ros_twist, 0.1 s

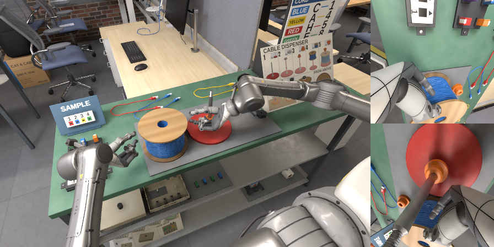R 603 207 972, 43 90 0, 0 0 -100, 12, tips 15 31 134, 16 70 135, 6 47 80, -11 43 71. L 578 450 975, 61 -79 0, 0 0 100, 11, tips 15 -31 134, 16 -70 135, 7 -47 80, -11 -44 72. Base. Camera 31 444 1526, 68 -24 -69, -36 -93 -3

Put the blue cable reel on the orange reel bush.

right_twist: {linear: {x: 0.015, y: 0.036, z: 0.004}, angular: {x: 0.00, y: 0.00, z: 0.00}}
right_gripper: {position: 0.012}
right_thumb: {thumb_x: 0.000, thumb_y: 0.000, thumb_z: 0.000}
right_index: {index_x: 0.000, index_y: 0.000, index_z: 0.000}
right_middle: {middle_x: 0.000, middle_y: 0.000, middle_z: 0.000}
right_ring: {ring_x: 0.000, ring_y: 0.000, ring_z: 0.000}
left_twist: {linear: {x: 0.021, y: -0.028, z: 0.000}, angular: {x: -0.04, y: -0.02, z: 0.00}}
left_gripper: {position: 0.012}
left_thumb: {thumb_x: 0.000, thumb_y: 0.000, thumb_z: 0.000}
left_index: {index_x: 0.000, index_y: 0.000, index_z: 0.000}
left_middle: {middle_x: 0.000, middle_y: 0.000, middle_z: 0.000}
left_ring: {ring_x: 0.000, ring_y: 0.000, ring_z: 0.000}
cmd_vel: {linear: {x: 0.000, y: 0.000}, angular: {z: 0.00}}
